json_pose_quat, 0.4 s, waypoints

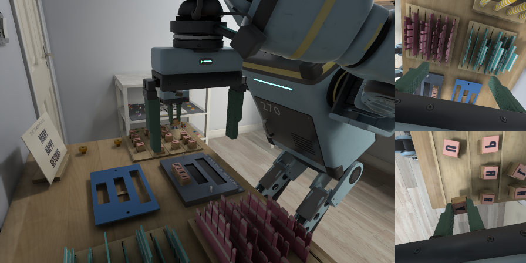R 377 -312 52, 0 0 -100, 100 6 0, 23. L 596 293 255, 0 1 -100, 100 -5 0, 110. Base. Camera 752 587 398, -44 -82 -38, -89 46 3
{"right": {"position": [0.377, -0.312, 0.052], "rotation": [0.001, -0.687, -0.727, 0.002], "gripper": 0.023}, "left": {"position": [0.596, 0.293, 0.255], "rotation": [0.004, -0.725, -0.689, -0.003], "gripper": 0.110}, "base": [0.000, 0.000, 0.000]}

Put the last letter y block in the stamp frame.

{"right": {"position": [0.396, -0.230, 0.075], "rotation": [0.005, -0.695, -0.719, 0.010], "gripper": 0.012}, "left": {"position": [0.596, 0.294, 0.255]}}
